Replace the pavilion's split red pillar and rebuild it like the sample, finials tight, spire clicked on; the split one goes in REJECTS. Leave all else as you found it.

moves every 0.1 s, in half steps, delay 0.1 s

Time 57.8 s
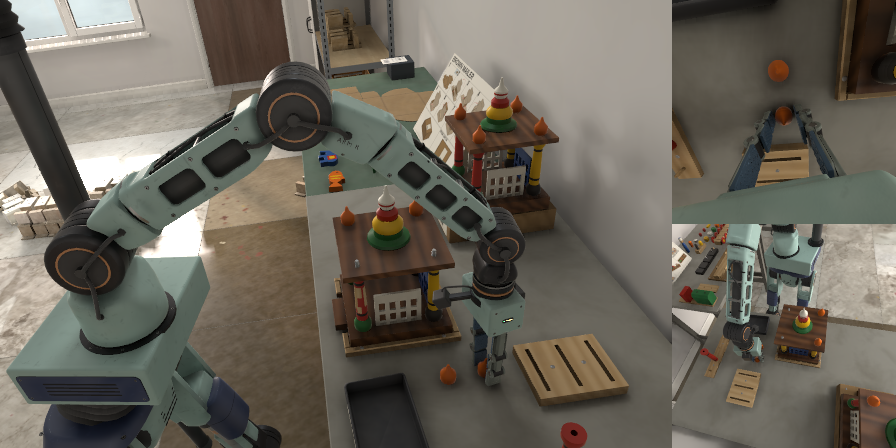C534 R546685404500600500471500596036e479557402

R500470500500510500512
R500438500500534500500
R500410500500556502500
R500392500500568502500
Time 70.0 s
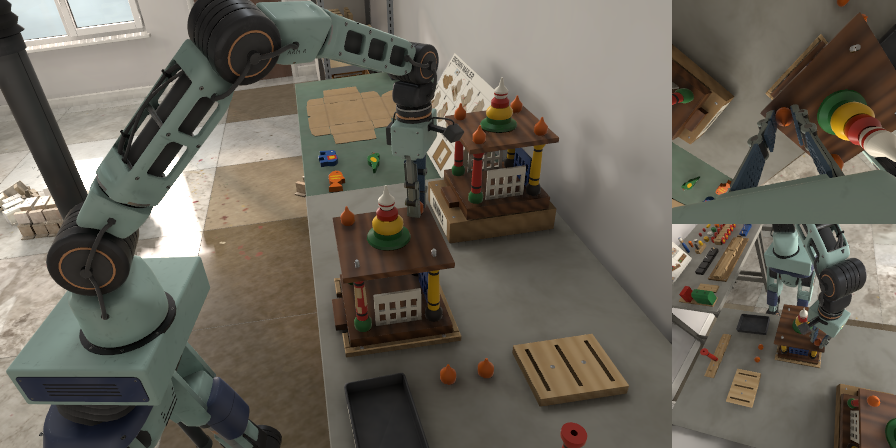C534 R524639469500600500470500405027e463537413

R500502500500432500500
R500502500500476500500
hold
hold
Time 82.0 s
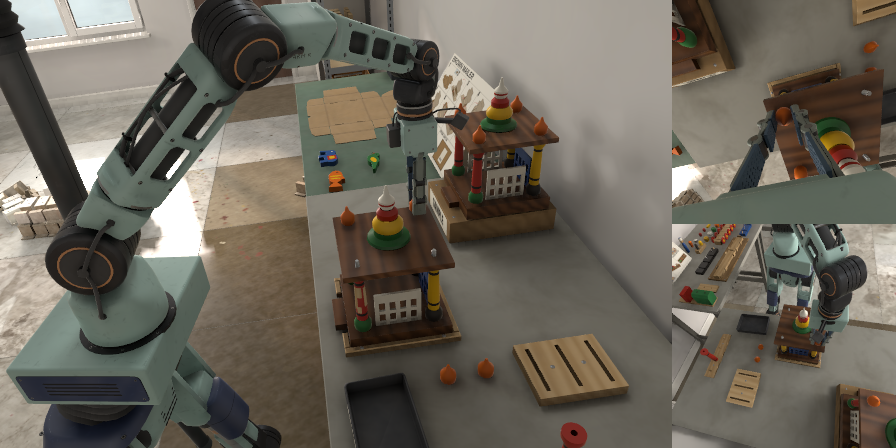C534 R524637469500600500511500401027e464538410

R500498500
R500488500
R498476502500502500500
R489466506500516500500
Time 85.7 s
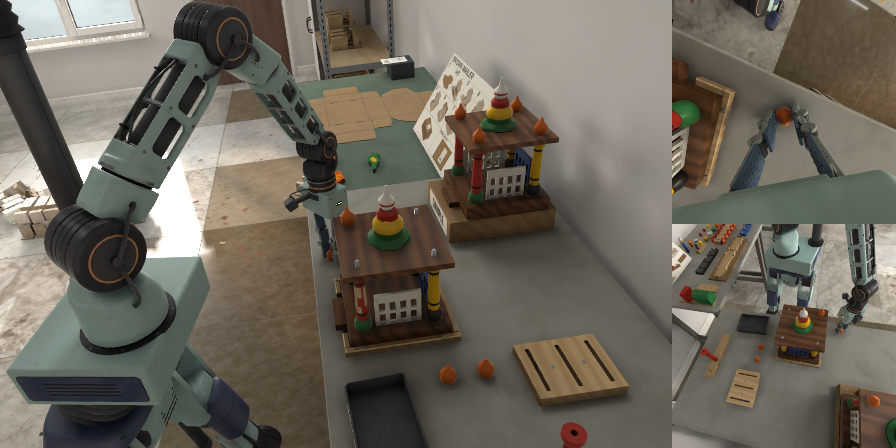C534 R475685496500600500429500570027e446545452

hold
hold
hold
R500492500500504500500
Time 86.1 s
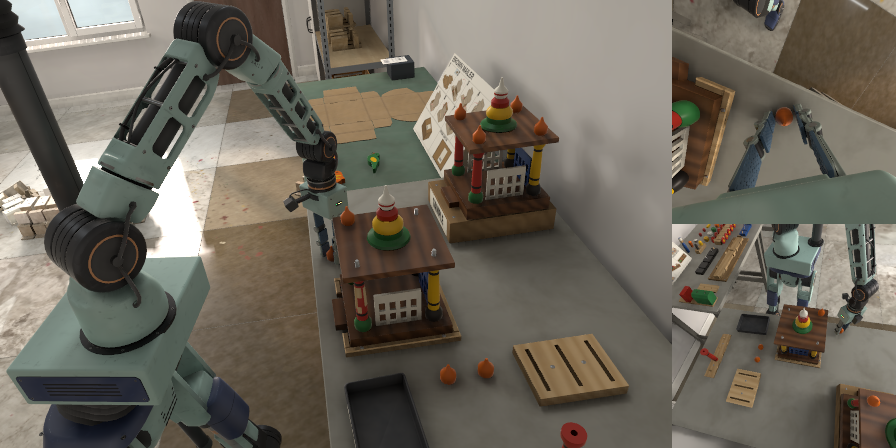C534 R475685496500600500429500570036e446545452

R500480498500510500512
R498452498500538500500
R498418498500576500500
R498394500500600500500
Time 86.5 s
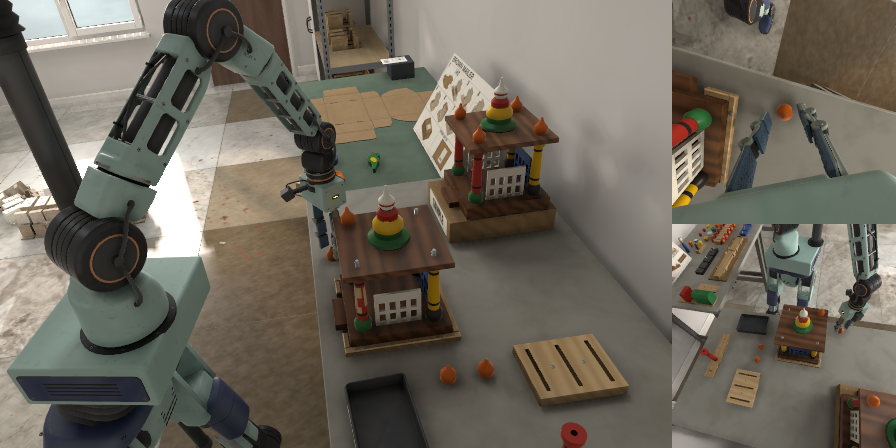C534 R475678496500600500446500584048e443541450

R498386500502610500500
R500384500500614500500
R500382500500616502500
R502384498500616502500
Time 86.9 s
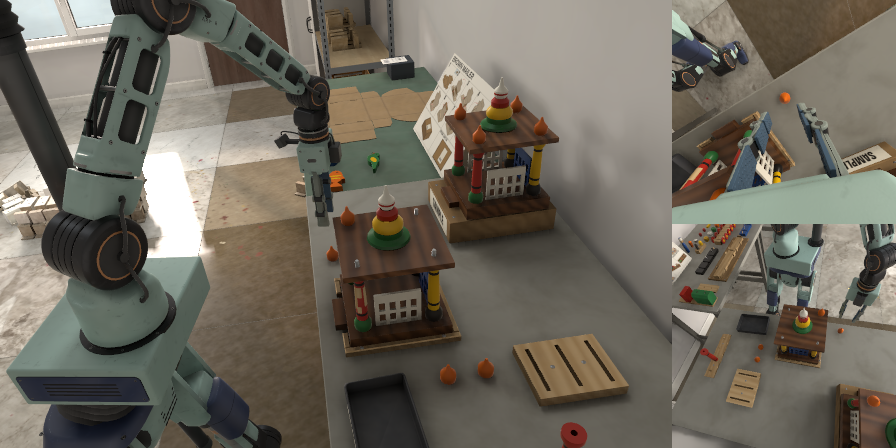C534 R475653496501600500525500597048e429529444

R505392491500614500500
R511410476498612500500
R518430457498614502500
R529452437500616502500
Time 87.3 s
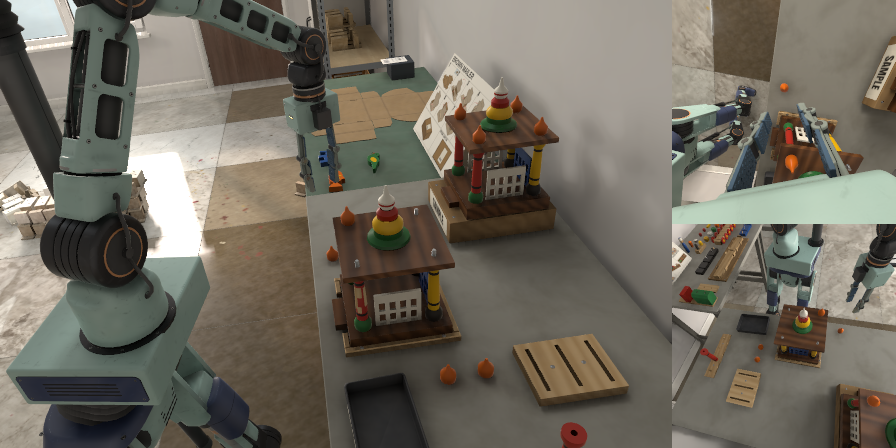C534 R476631492501600500590499543048e420522438

R536474418500612500500
R543488405498612500500
R544498403498610500500
R537510422500594500500e499498494
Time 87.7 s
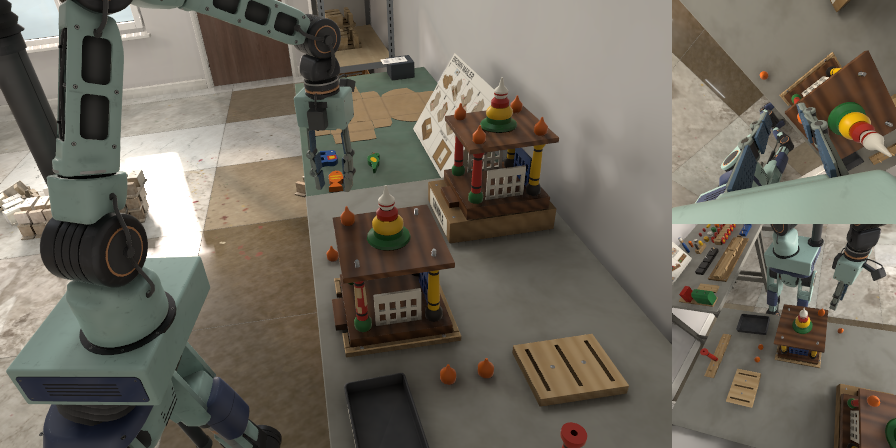C534 R485625473500600500591500459048e417519431

R520524455500570500500
R507522481498542500500
R503512495
hold
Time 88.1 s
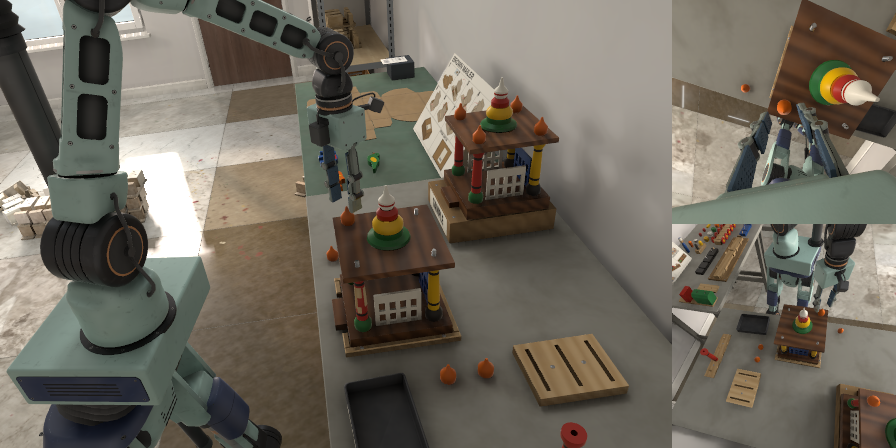C534 R489629465500600500564500423048e417519431

R500500500500500500500
hold
hold
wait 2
R500510500
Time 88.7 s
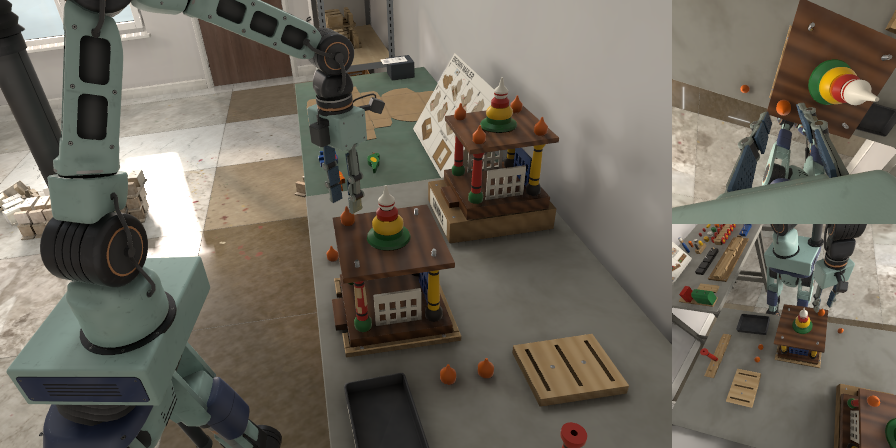C534 R489629465500600500564500423048e418519431

R500520500
R500534502
R500540502
R500534502
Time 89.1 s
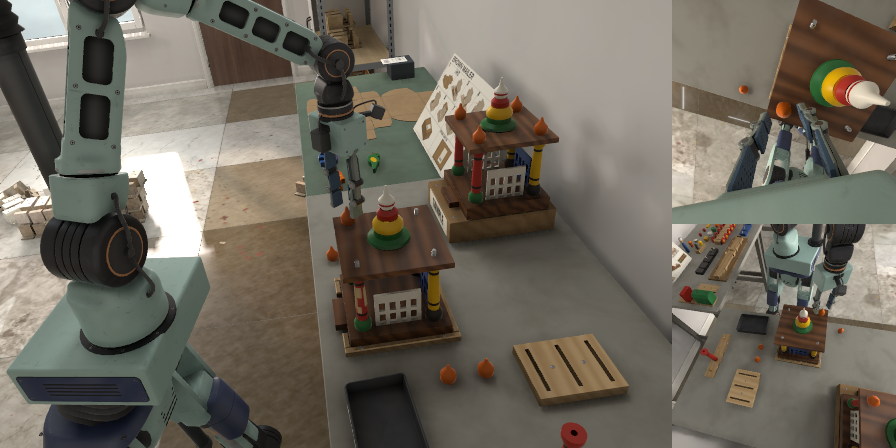C534 R489633465500600500564500423048e419520433

R500522500500500498473
R500512498
R500506500
R500504500500496500500
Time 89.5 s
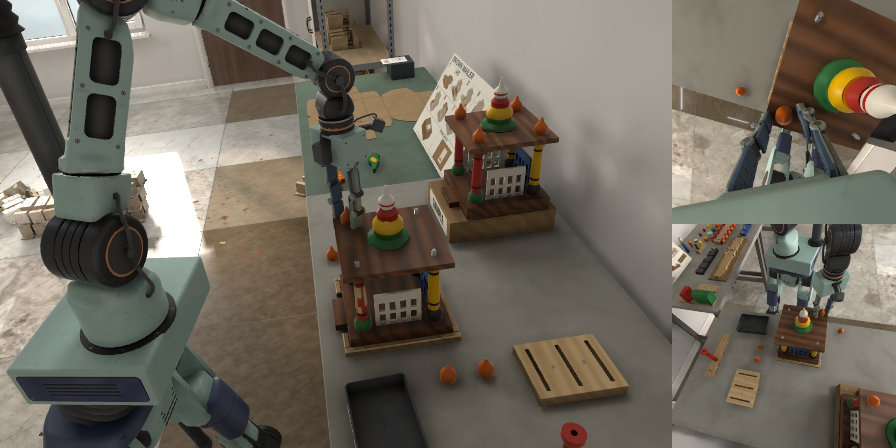C534 R489639465501600500564499423040e420521435

R500502500500484500500
R500502500500444500500
R500502500500404500500
R500502500498384500490
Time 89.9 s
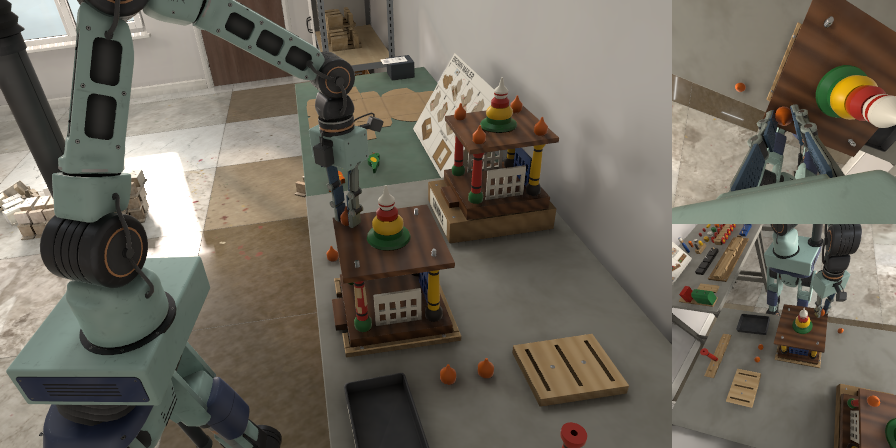C534 R489639465501600500577499437027e421521434

R500502500498380500500
R500502500498378500500
R500502500500380500500
R500502500500380500500
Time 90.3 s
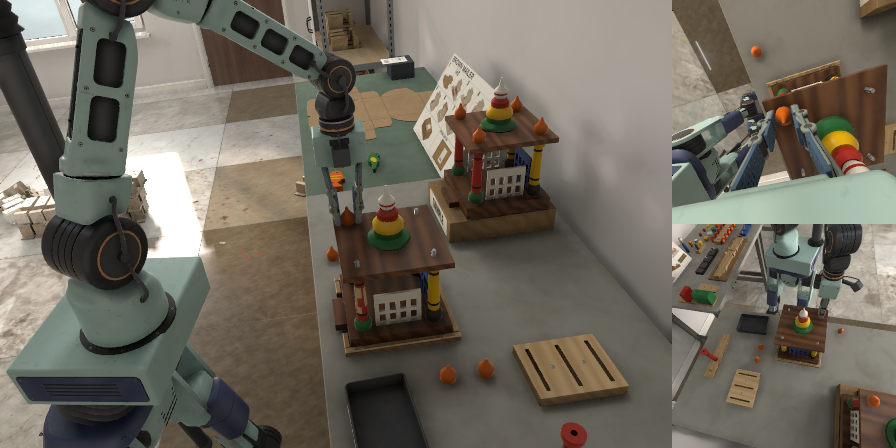C534 R489639465501600500598500520027e424520430

R500500500500382500500
R500500500498382500500
R500500500498380500500
R500500500498382500500
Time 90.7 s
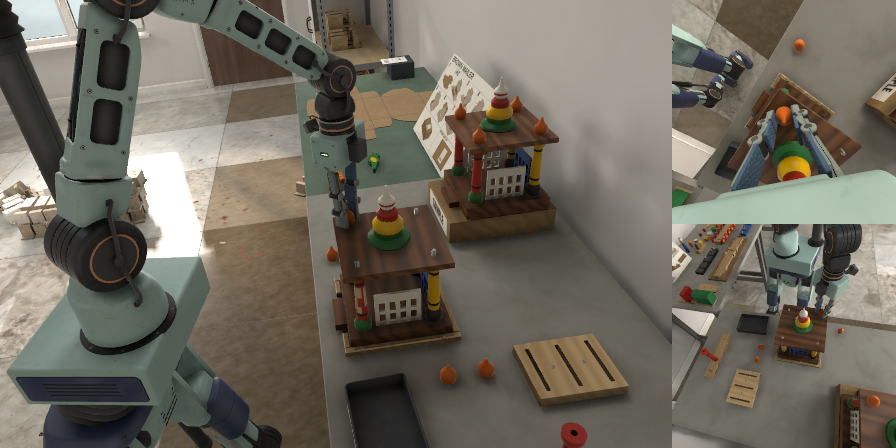C534 R489639465501600500545500589026e427519426

R500500500498382500500
R500500500498380500500
R500500500498380500500e509500493
R500500500498380500500
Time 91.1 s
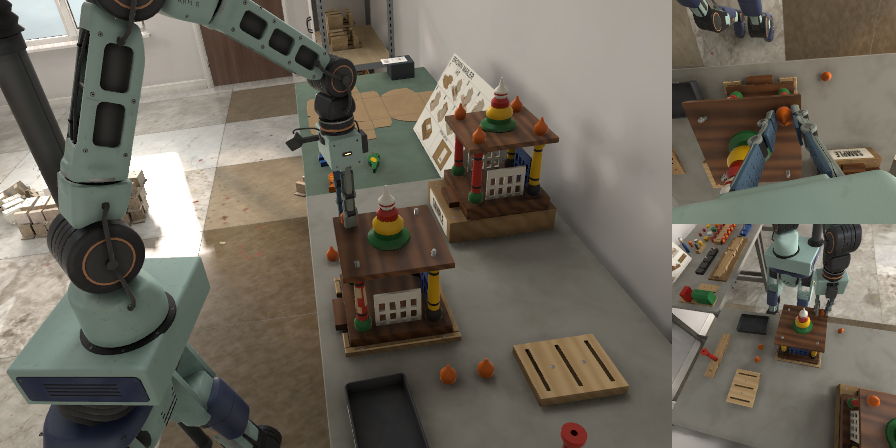C534 R489639465500600500459500591026e429519422

R500500500498382498500
R500500500498382498500
R500500500498380498500
R500500500498380498500
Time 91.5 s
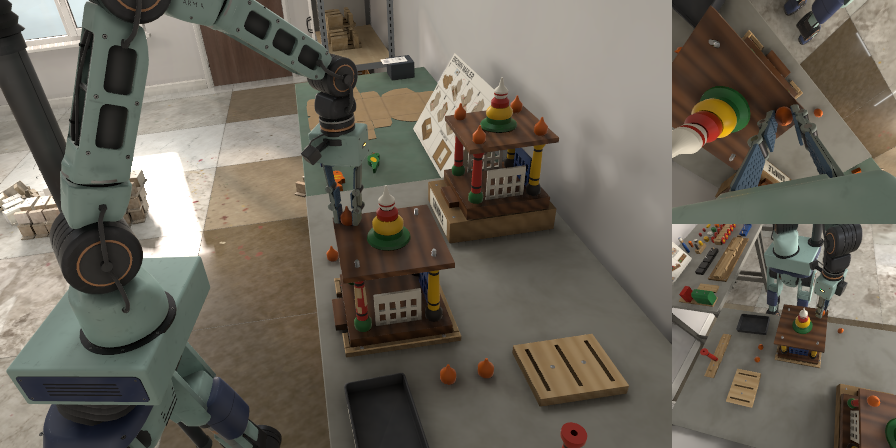C534 R489639465500600500403500524026e432519419

R500502500500380500500
R500502500500380500500
R500502500500382500500
R502502500498382500500
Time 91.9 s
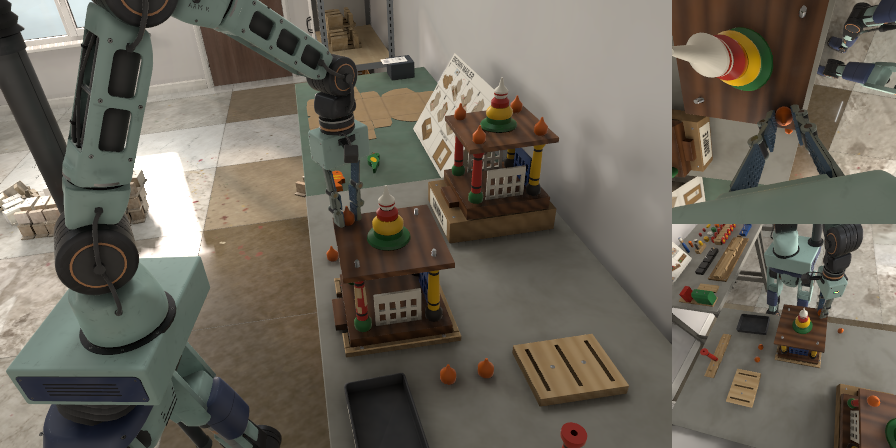C534 R489639465500600500421500439026e434519416

R502502500498380500500
R502502500498380500500e508502489
R502502500498390500500
R502502500498432500500
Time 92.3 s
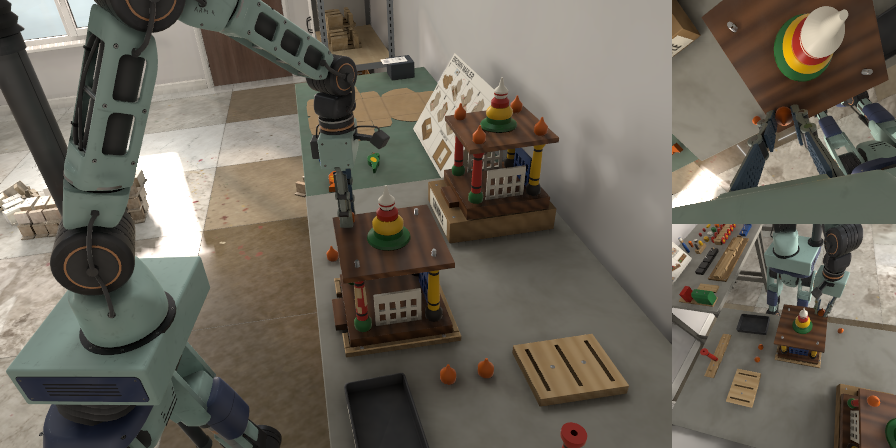C534 R489639465500600500499500400026e437520413

R502502500500476500500
hold
hold
R502502500500550500510
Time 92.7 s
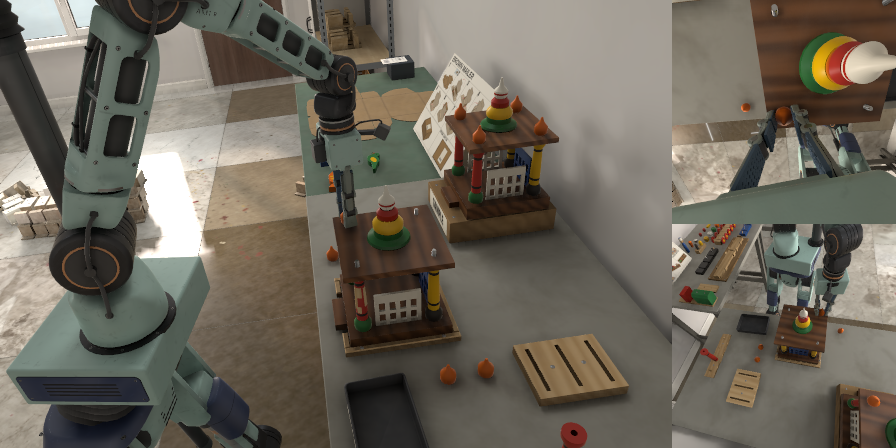C534 R489639465500600500529500404026e438520412

R502502500500600500500
R500500500500620498500
R498498502502622498500
R498500500502620500500
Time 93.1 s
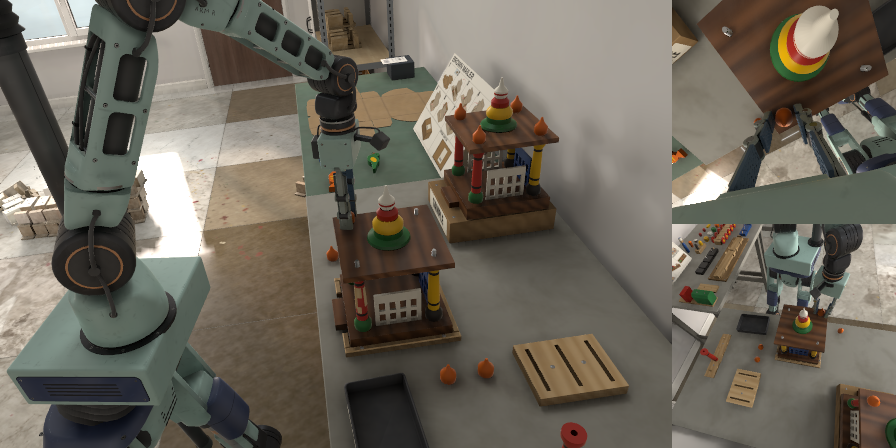C534 R489639465500600500471500404037e436520414

R500500500500618500500
R502500500500620500500
R500500500502618500500
R500500500502618500500
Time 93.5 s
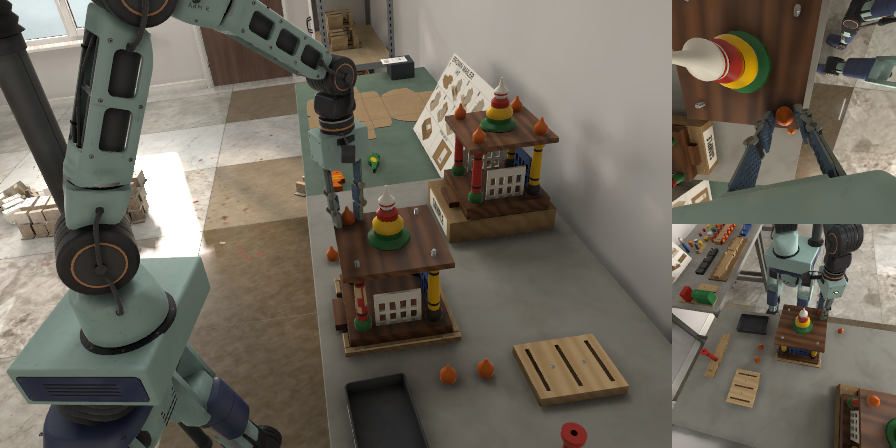C534 R489639465501600499407500464037e433519417

R500500500500620500500
R500500500500620500500e485500520
R500500500502618500500
R498500500502618500500
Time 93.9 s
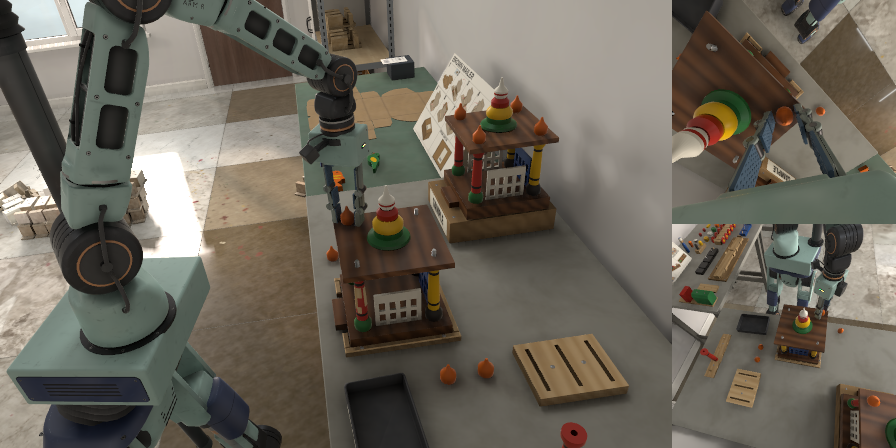C534 R489639465500600499414501551037e431519421

R500500500500620500500
R500500500500620500500
R500500500502618500500
R500500500502620500500
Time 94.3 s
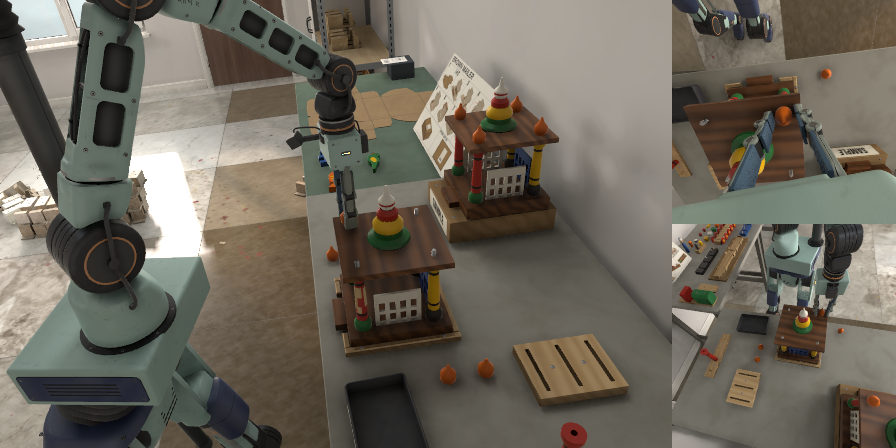C534 R489639465501600499485501599037e428519424

R500500500500618500500
R500500500500618500500
R500500500502618500500e485502520
R498500500502618500500
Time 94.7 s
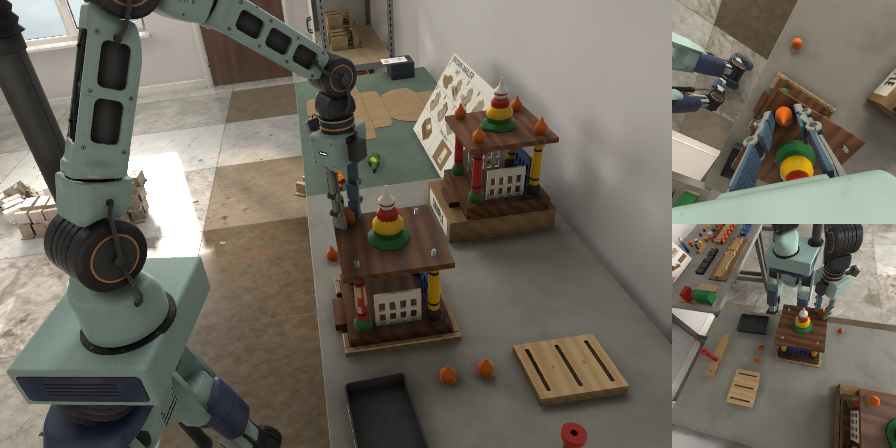C534 R489639465500600499568500573037e426520427

R498500500500620500500
R500500500500620500500
R502500500502620500500
R500500500502620500500
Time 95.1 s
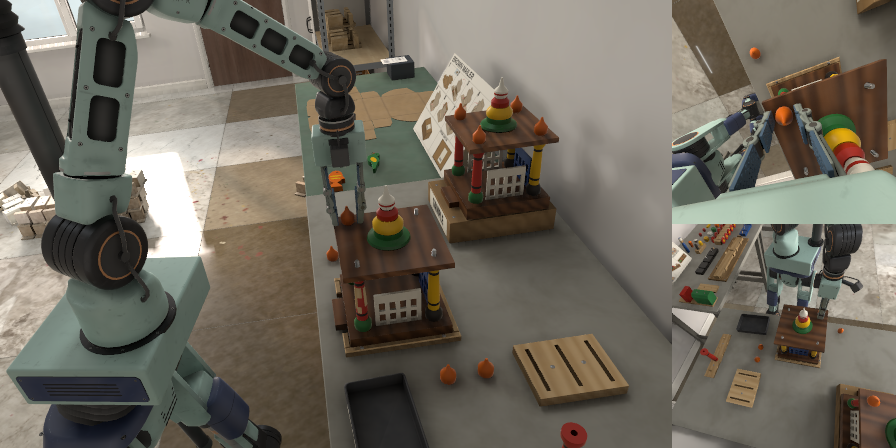C534 R489639465500600500600500492037e423520431

R500502500500608500486
R500502500500564500500
R500500500500510500500
R500498500500450500500
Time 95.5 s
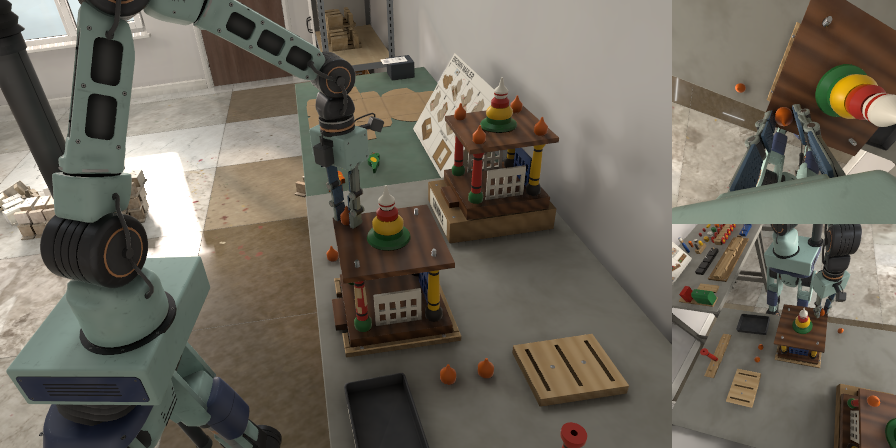C534 R489639465501600500569499428028e421521435

R500498500498404500500
R500498500498384500494
R500498500500380500500
R500498500500382500500
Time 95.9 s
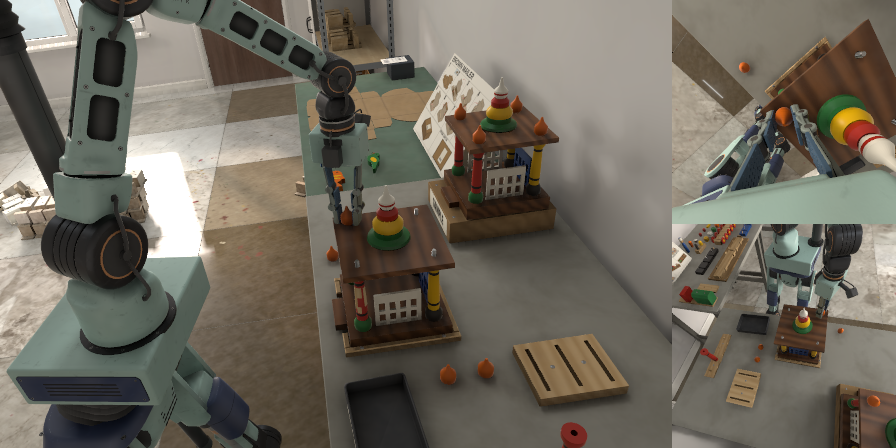C534 R489639465500600499598500479027e423520432

R500498500500382500500
R500498500500382500500
R500498500500382500500e506498489
R500498500500382500500
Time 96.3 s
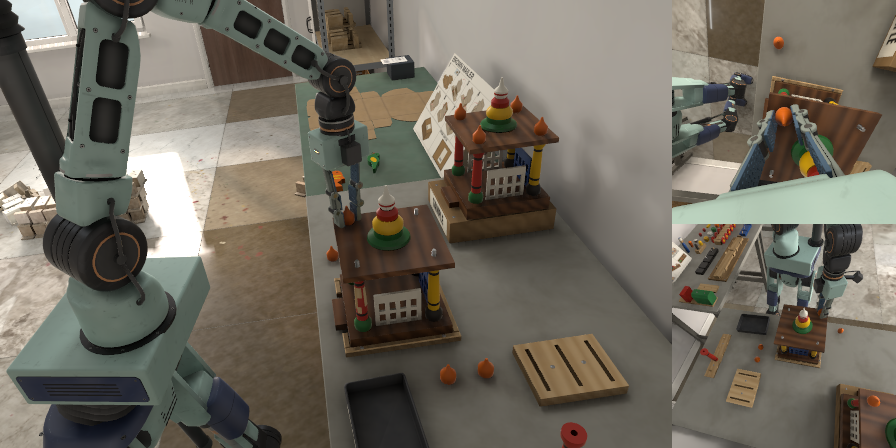C534 R489639465500600500578500563027e426520427

R500498500498382500500
R500498500498382500500
R500498500498382500500
R500498500498382500500
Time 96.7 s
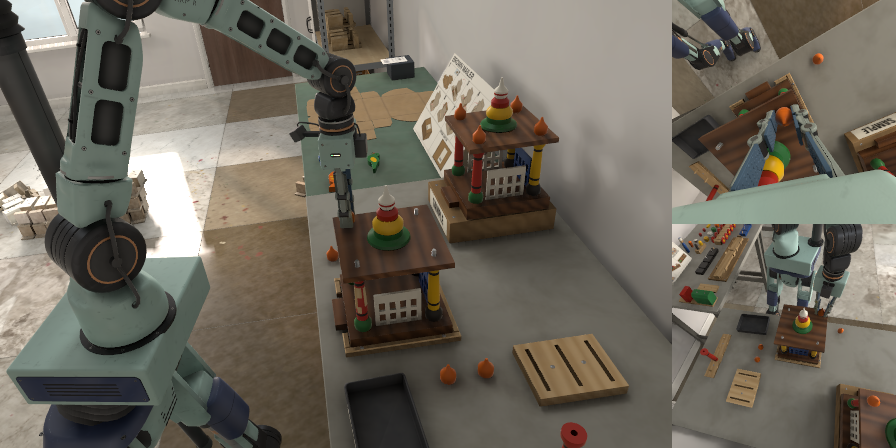C534 R489639465500600500500500600027e428519424

R500498500498380500500
R500498500498380500500
R500498500500382500500
R500498500500382500500
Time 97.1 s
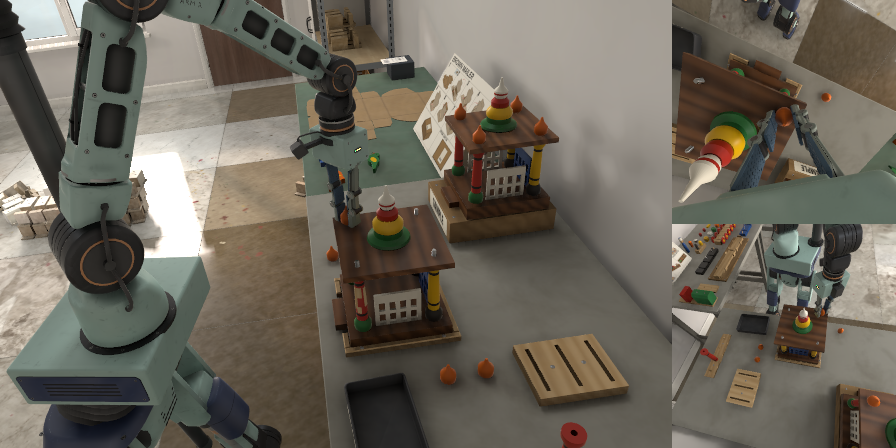C534 R489639465500600500422500563027e430519421

R500498502500382500500
R500498502500382500500
R500498502498380498500
R500498500498382498500
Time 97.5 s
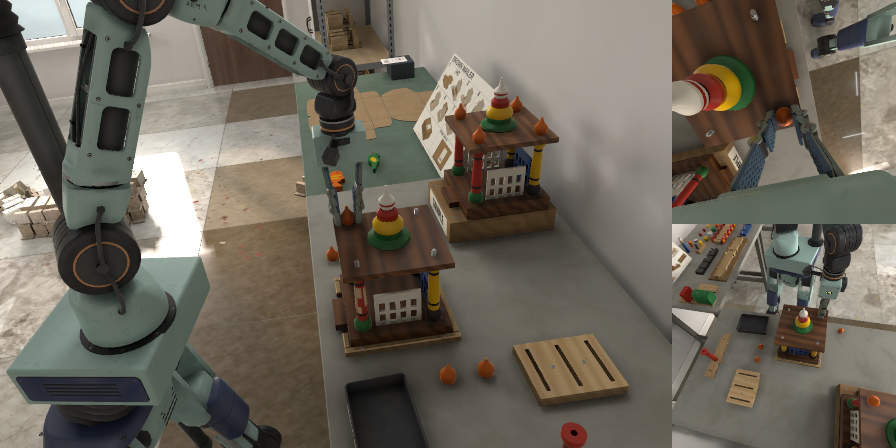C534 R489639465500600500402500479027e433519418

R500498500500382500500
R500498500500382502500e508502489
R498498500498380502500
R498498500498380500500
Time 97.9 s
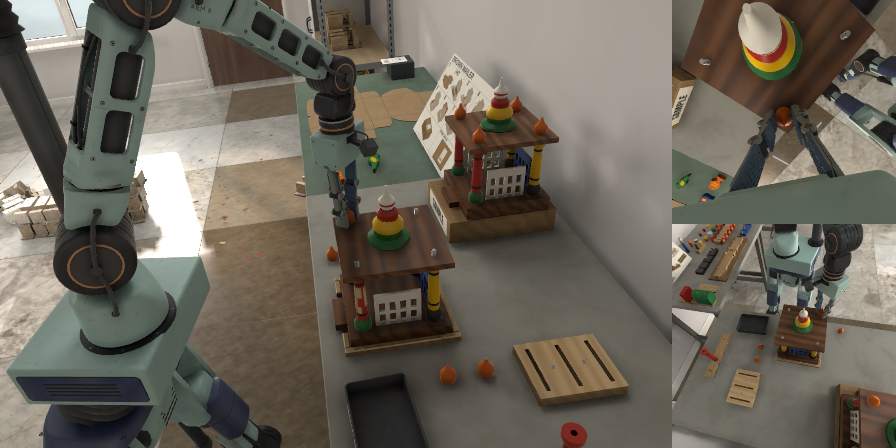C534 R489639465500600500455500411027e435519415

R498498500500388500500
R498498500500432500500
hold
R498500500500496500500
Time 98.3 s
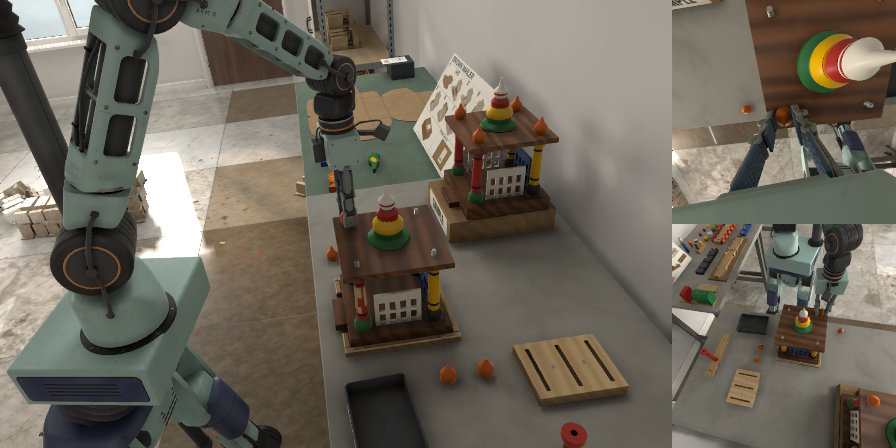C534 R489639465501600500527500404027e437520412

hold
hold
R498500500500550500510
R498500500500600500509
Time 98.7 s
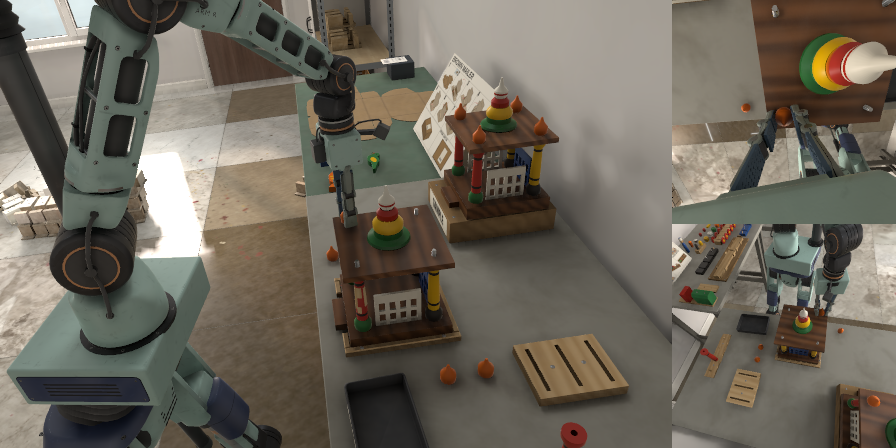C534 R489639465501600500529500404027e437520412

R500498500500618500500
R502498500502620500500
R502500500502620500500
R500500500500618500500
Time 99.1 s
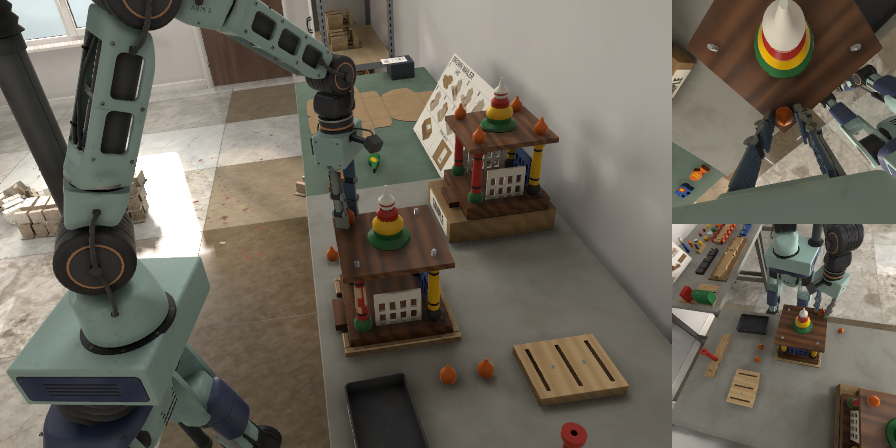C534 R489639465501600500450500413036e435519415

R500500500500620500500
R500500500500620500500
R500500500502618500500
R500500500502618500500e485498518
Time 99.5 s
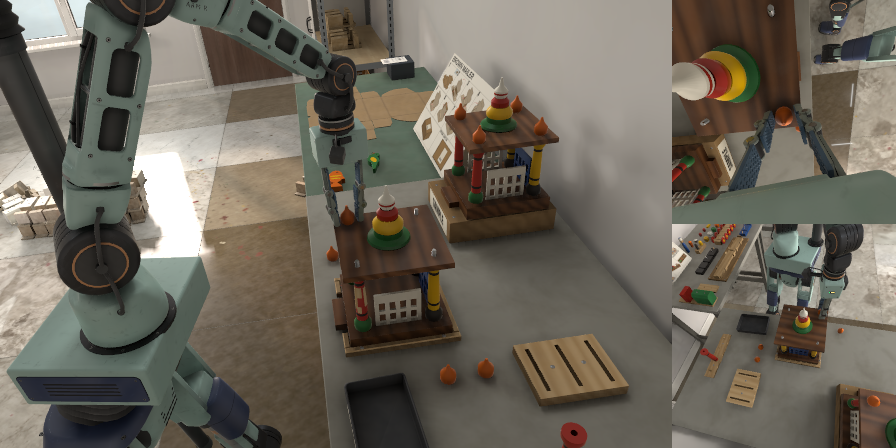C534 R489639465500600500401500485036e433519418

R500500500500618500500
R500500500500618500500
R500500498500620500500
R500500498502620500500
